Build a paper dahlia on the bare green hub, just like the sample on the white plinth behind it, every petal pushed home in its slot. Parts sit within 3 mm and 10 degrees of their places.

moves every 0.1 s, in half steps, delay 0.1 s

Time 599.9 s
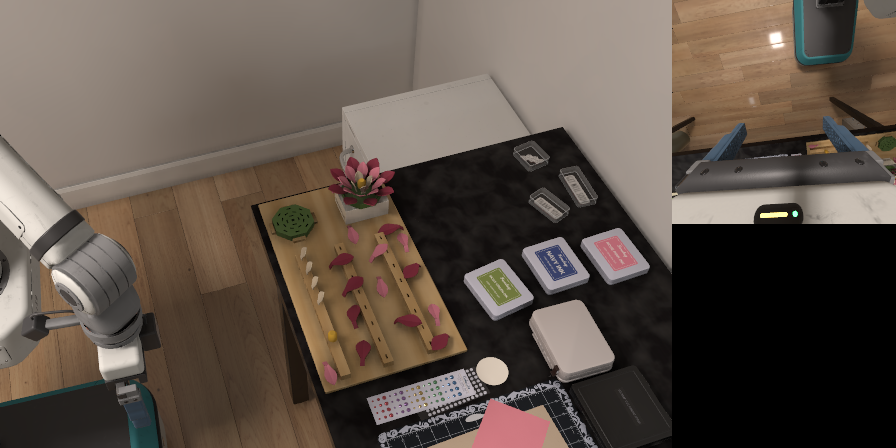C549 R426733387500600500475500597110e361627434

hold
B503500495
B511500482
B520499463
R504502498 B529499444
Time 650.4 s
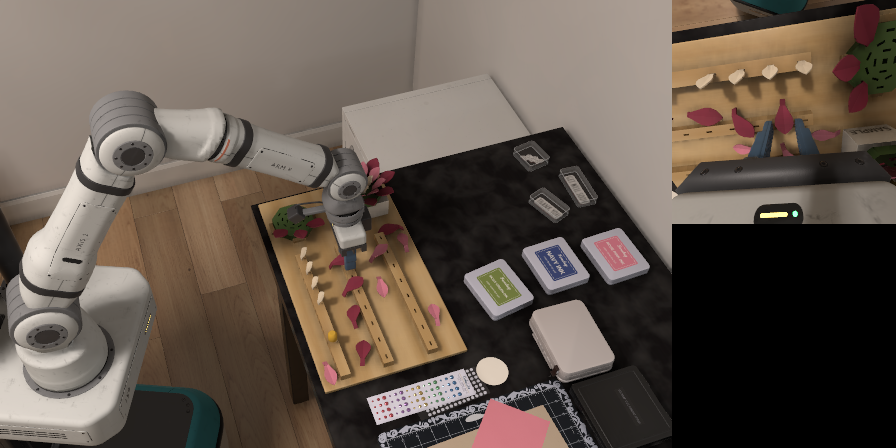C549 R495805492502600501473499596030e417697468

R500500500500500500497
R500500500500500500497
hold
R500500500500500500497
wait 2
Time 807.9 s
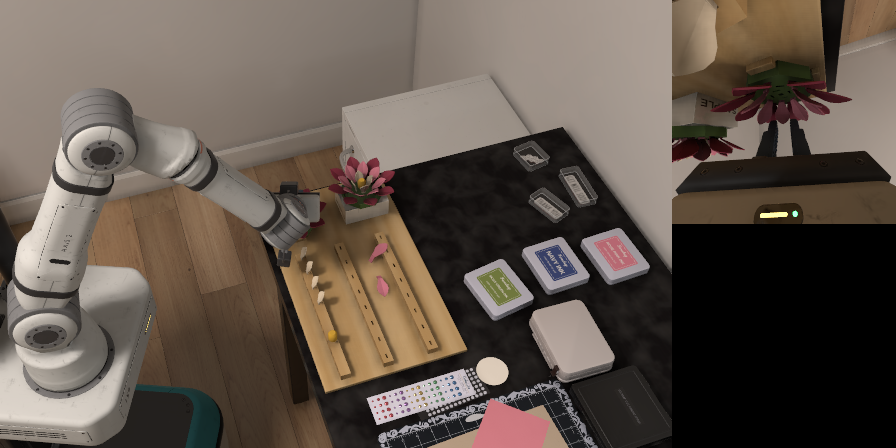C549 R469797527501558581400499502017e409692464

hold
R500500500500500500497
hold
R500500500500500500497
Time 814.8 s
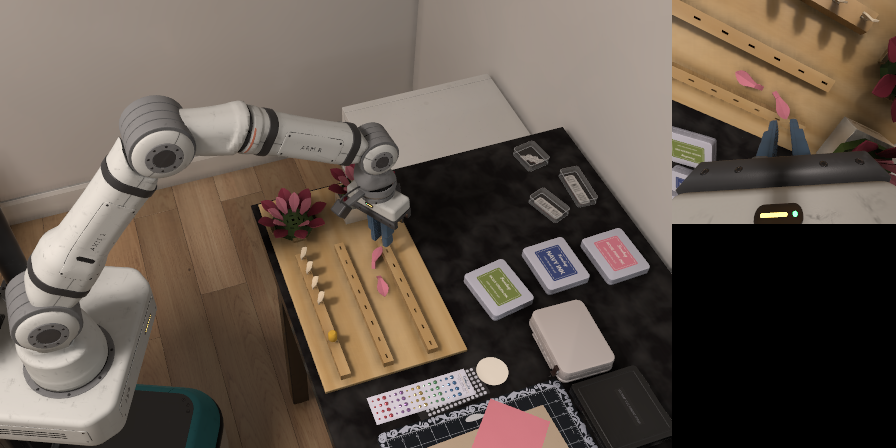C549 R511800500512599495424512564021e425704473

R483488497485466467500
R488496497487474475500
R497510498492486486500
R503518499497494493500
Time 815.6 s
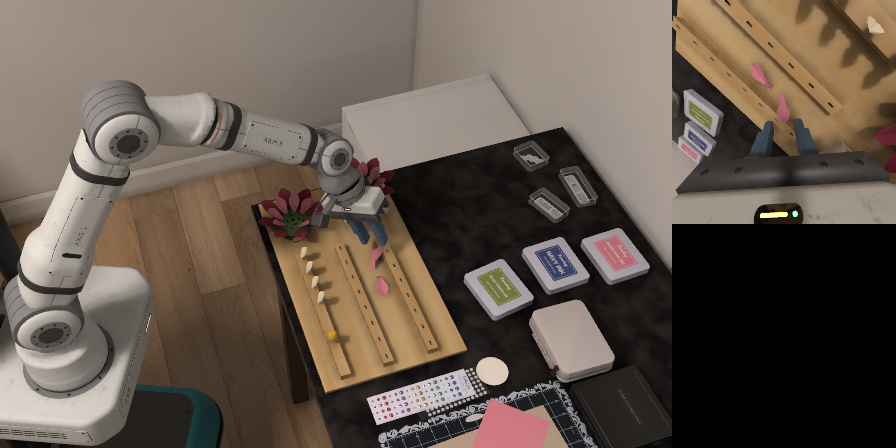C549 R508800499536593491417536543030e414696473

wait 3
R504510498498502496500
R509520496498502492500
R508524498
R507518497
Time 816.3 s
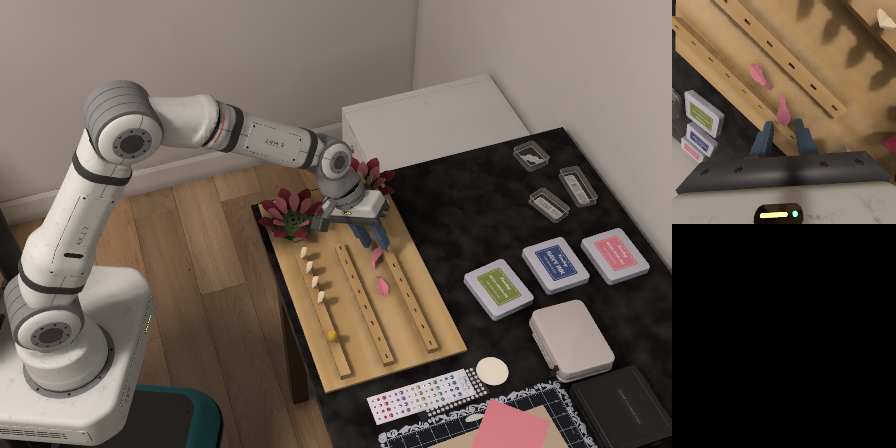C549 R510804499539591490419540543030e415697473

R506512499
R506508499
hold
hold
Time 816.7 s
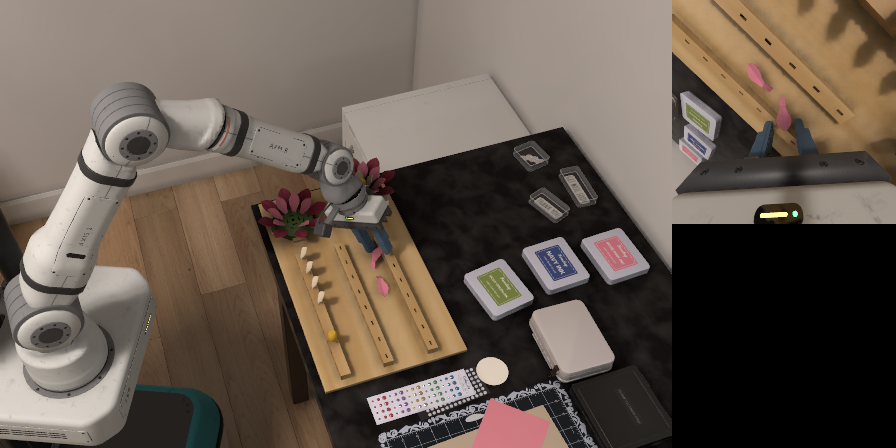C549 R511806498539591490419540543030e417698474

R500500500498500499497
hold
R500500500500500500497
R498500499500500500497
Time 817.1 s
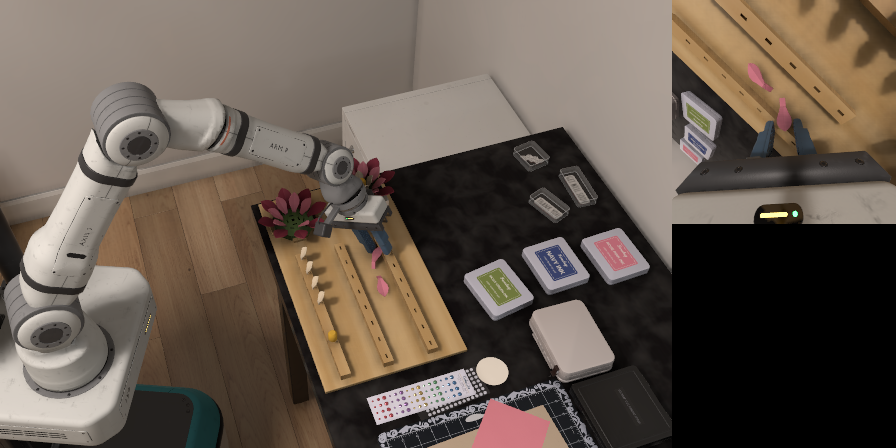C549 R511806498540591489419540543026e417698474

hold
R499498502500500500497
hold
R500500500500500500497
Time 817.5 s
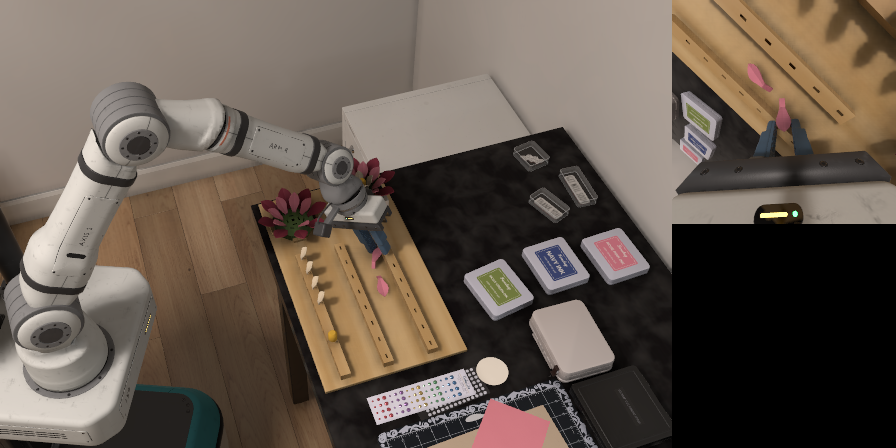C549 R510806498540591489419540543021e417698474

hold
R500500500500500500497
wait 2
R497484501501502498500
R492466502504504498500
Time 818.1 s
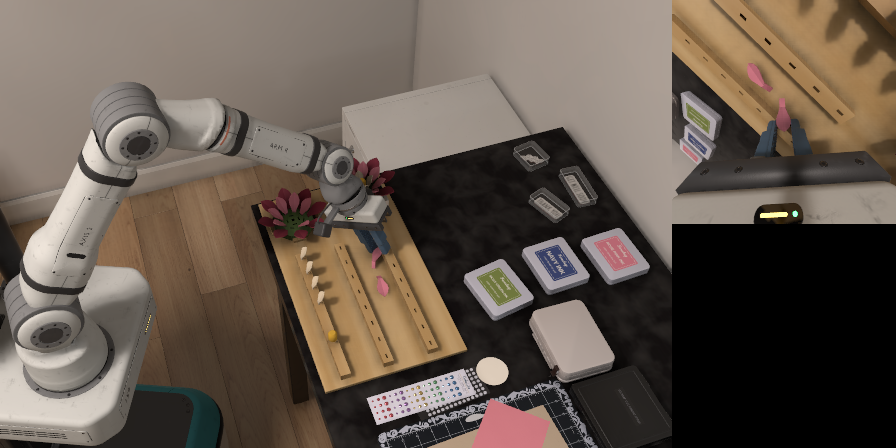C549 R510806498540591489419540543020e416698474

R483444508508512495500
R474430515511522490500
R461426525520534484500
R450432530527544479500
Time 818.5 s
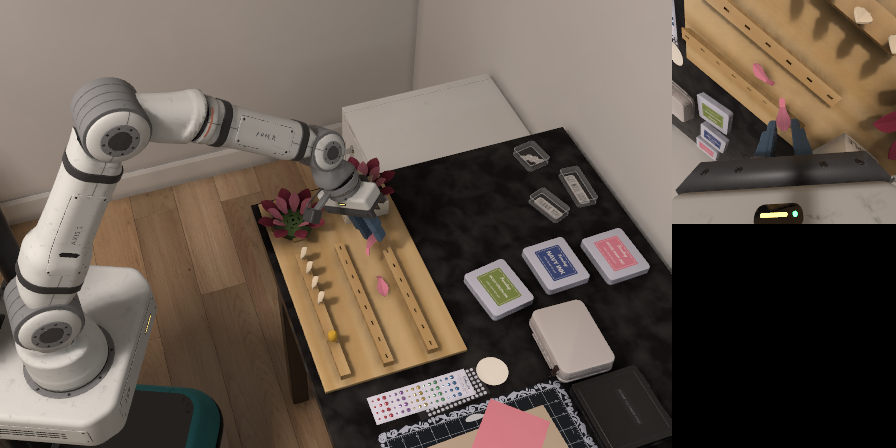C549 R506793501544589490428542555020e405692471

R445454531533548478500
R444476533535550477500
R444494533537550476500
R444504533538548477500
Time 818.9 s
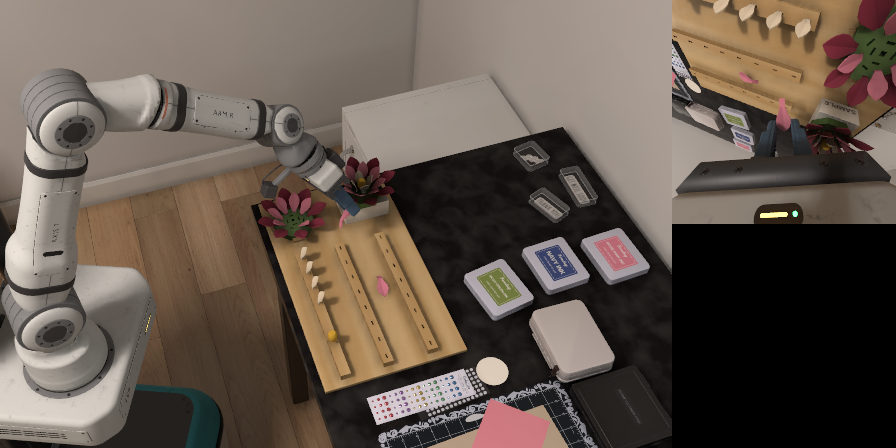C549 R496785507554584493456536582020e395688469

R445514534539544480500
R449522532541540481500
R457536527537534483500
R463544522530528486500
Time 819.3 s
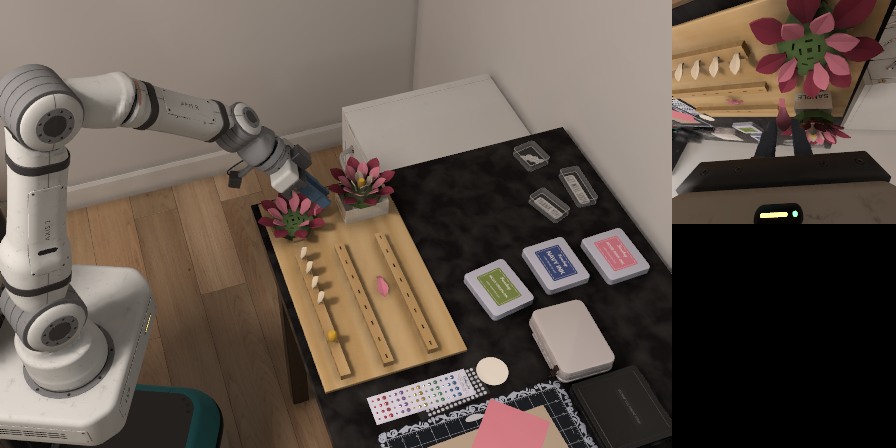C549 R484787514566575495490515598020e388686470

R477540514519518493500
R491530506508508498500
R500518500503502499500
hold
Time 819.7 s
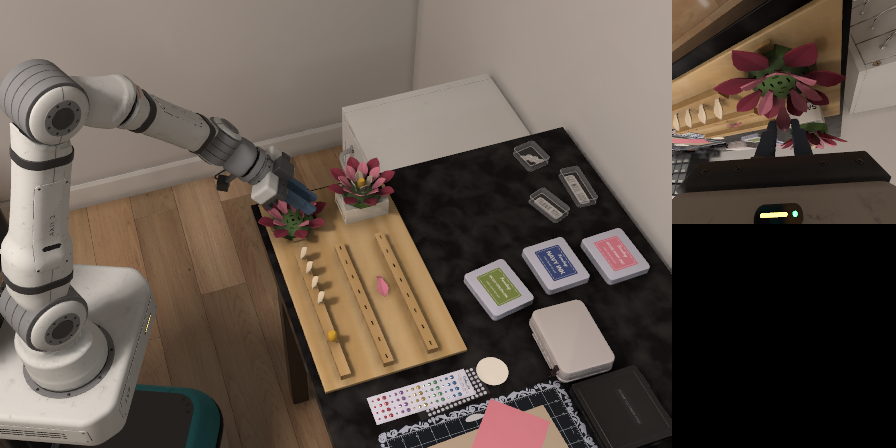C549 R479795517570571496505500600020e389687474

hold
hold
hold
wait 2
R500500500501496498500
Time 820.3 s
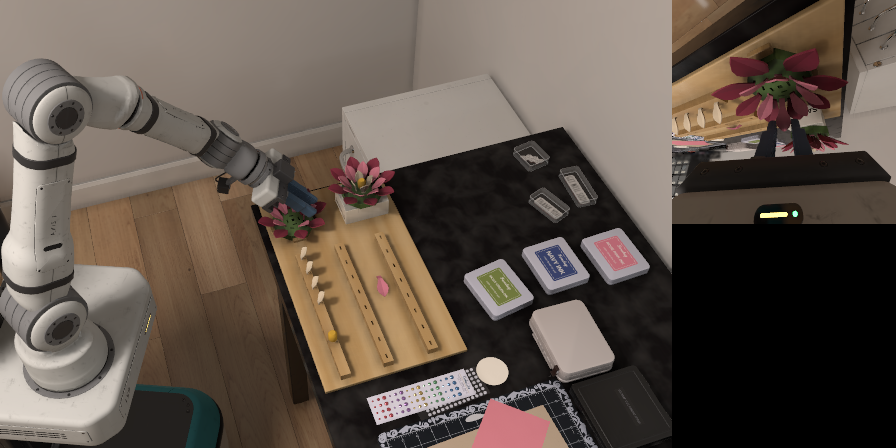C549 R479796517570571496505500600020e390687474

R499502502502490497500
R498504499
R500504500
hold
